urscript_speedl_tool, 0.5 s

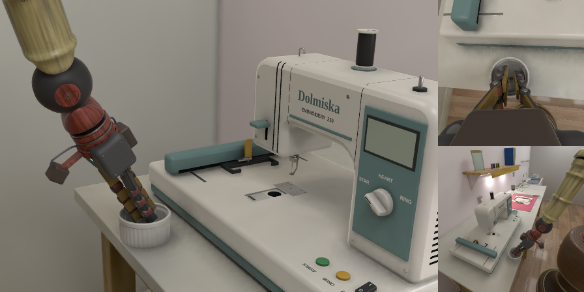R -119 419 886, 35 87 35, 61 7 -79, 11. Camera 472, 1 32 95, 100 -2 0

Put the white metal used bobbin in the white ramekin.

speedl(in_tool([-0.009, 0.001, 0.016, 0.00, 0.00, 0.00]), a=5)
rq_move(239)
